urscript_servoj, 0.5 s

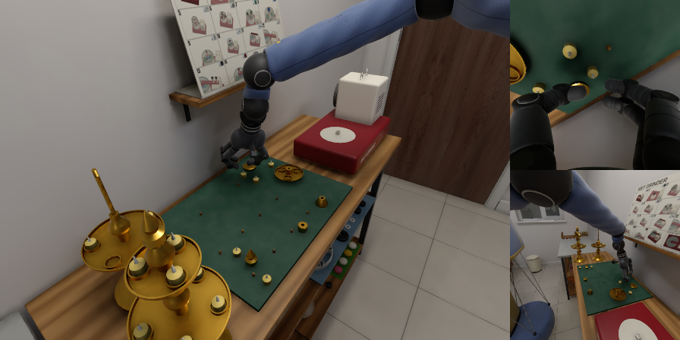R joints 100 47 -120 89 -57 -12 88, 921 -453 841, 34 -14 -93, 71 69 16, 26, tips 0 -25 159, 15 23 160, -15 24 160. Torso joints 685. Base. Camera 421 186 1373, 47 -67 -57, -84 -55 -5
servoj([1.7481, 0.8258, -2.1027, 1.5477, -1.0013, -0.2176, 1.5371])
rq_move(212)
set_thumb([0.000, -0.025, 0.159])
set_index([0.015, 0.023, 0.160])
set_middle([-0.015, 0.024, 0.160])
set_torso([0.685])
set_base([0.000, 0.000, 0.0000])

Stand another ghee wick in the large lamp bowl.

servoj([1.7405, 0.8187, -2.1028, 1.5382, -1.0040, -0.2188, 1.5414])
set_middle([-0.015, 0.023, 0.160])
set_base([0.000, 0.000, 0.0001])
